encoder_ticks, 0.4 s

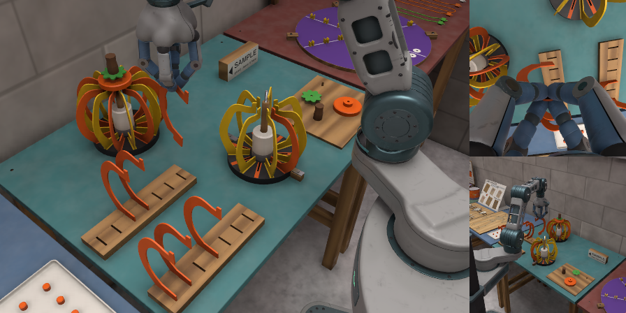R joints 49 -50 20 77 -3 83 -101, 581 -116 264, 0 1 -100, -25 97 1, 5, tips 0 -12 156, 11 0 157, 0 12 157, -12 0 156. Torso joints 579. Base. Camera 249 542 748, 22 -70 -69, -95 -30 1
2609,1480,2278,2922,2018,2993,897,5,0,-12,156,11,0,157,0,12,157,-12,0,156,579,0,0,2048

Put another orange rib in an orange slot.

2647,1464,2133,2980,2174,3079,1113,0,0,-3,151,-6,0,147,0,-5,146,4,0,147,579,0,0,2048
